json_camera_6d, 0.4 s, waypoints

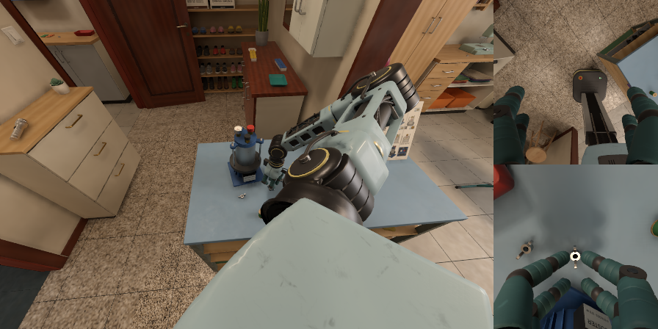R 114 81 759, 0 65 76, -63 59 -50, 11, tips 18 -14 131, 19 14 131, -19 14 131, -19 -14 131. L -425 100 93, 0 64 76, 55 -64 54, 112, tips 19 66 131, 19 -66 131, -19 -66 131, -19 66 131. Base. Head -57 50. Camera 696, 0 -64 -77
{"right": {"position": [0.114, 0.081, 0.759], "rotation": [0.777, 0.480, -0.407, -0.629, 0.592, -0.504], "gripper": 0.011, "thumb": [0.018, -0.014, 0.131], "index": [0.019, 0.014, 0.131], "middle": [-0.019, 0.014, 0.131], "ring": [-0.019, -0.014, 0.131]}, "left": {"position": [-0.425, 0.100, 0.093], "rotation": [-0.835, -0.421, 0.354, 0.550, -0.638, 0.538], "gripper": 0.112, "thumb": [0.019, 0.066, 0.131], "index": [0.019, -0.066, 0.131], "middle": [-0.019, -0.066, 0.131], "ring": [-0.019, 0.066, 0.131]}, "base": [0.000, 0.000, 0.000], "head": [-0.988, 0.870]}

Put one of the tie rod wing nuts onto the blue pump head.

{"right": {"position": [0.114, 0.107, 0.792], "rotation": [0.797, 0.462, -0.389, -0.604, 0.609, -0.513], "gripper": 0.012, "thumb": [0.018, -0.014, 0.131], "index": [0.019, 0.014, 0.131], "middle": [-0.019, 0.014, 0.131], "ring": [-0.019, -0.014, 0.131]}, "left": {"position": [-0.425, 0.100, 0.093], "rotation": [-0.835, -0.420, 0.355, 0.550, -0.638, 0.538], "gripper": 0.112, "thumb": [0.019, 0.066, 0.131], "index": [0.019, -0.066, 0.131], "middle": [-0.019, -0.066, 0.131], "ring": [-0.019, 0.066, 0.131]}, "base": [0.000, 0.000, 0.000], "head": [-0.988, 0.870]}
